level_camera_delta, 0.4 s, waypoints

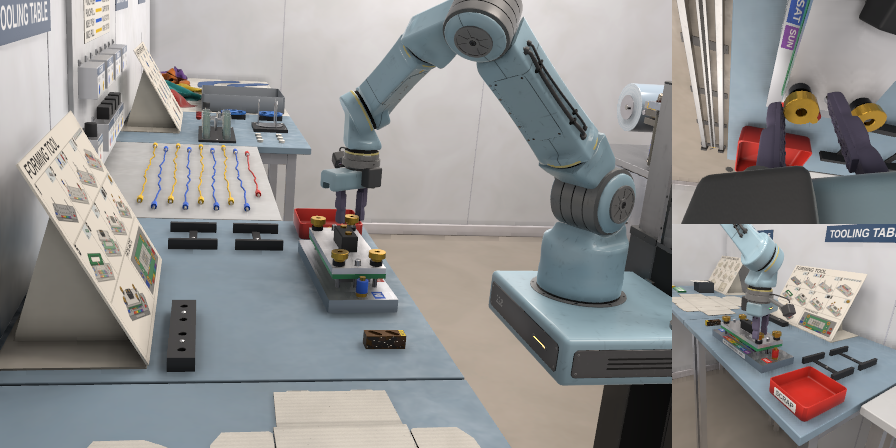R 66 388 1437, 1 100 0, -79 0 -61, 35. Base. Camera 480, 2 27 96, 100 -7 0

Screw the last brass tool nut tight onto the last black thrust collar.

R491500508500414500500 B500500500
